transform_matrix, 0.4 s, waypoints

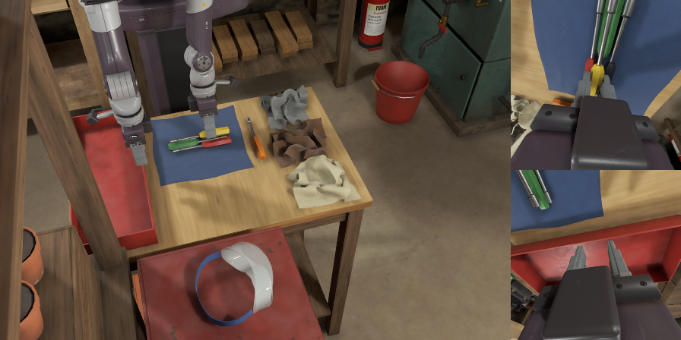R 480 -169 911, -1 0 -100, 100 1 -1, 43. L 372 29 842, 21 0 -98, -98 0 -21, 21. Base. Camera 1479 -89 1874, -66 15 -74, 25 97 -3
right matrix: -0.007 1.000 -0.010 0.480 1.000 0.007 0.001 -0.169 0.001 -0.010 -1.000 0.911; gripper: 0.043
left matrix: -0.002 -0.978 0.207 0.372 -1.000 0.002 -0.001 0.029 0.000 -0.207 -0.978 0.842; gripper: 0.021
base: 0.000 0.000 0.000

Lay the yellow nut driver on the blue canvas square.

right matrix: -0.007 1.000 -0.008 0.479 1.000 0.007 0.001 -0.168 0.001 -0.008 -1.000 0.911
left matrix: -0.001 -0.978 0.207 0.372 -1.000 0.001 -0.003 0.029 0.003 -0.207 -0.978 0.842; gripper: 0.036
